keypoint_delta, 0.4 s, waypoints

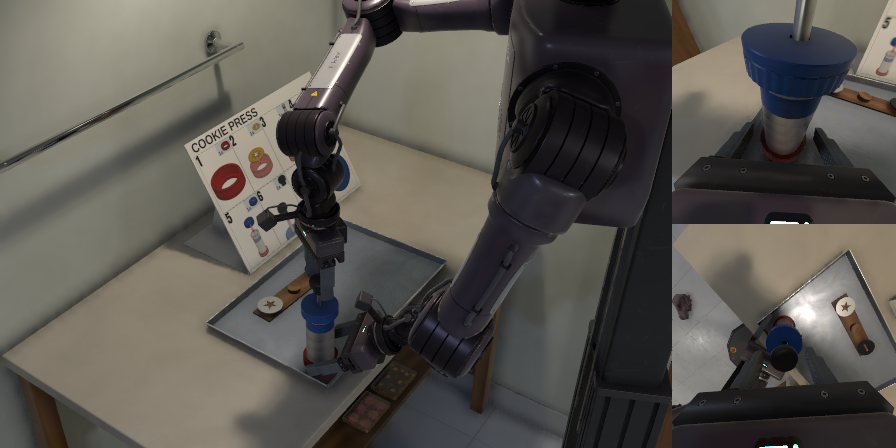R -30 890 1091, 0 100 0, -38 0 93, 60. L -27 1056 1090, -82 52 26, 30 -1 95, 86. Base. Camera 1082, 0 58 82, 100 0 0

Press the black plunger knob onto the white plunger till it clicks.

R500480499500500502500500502 L514493496501498500499498500 B499500500
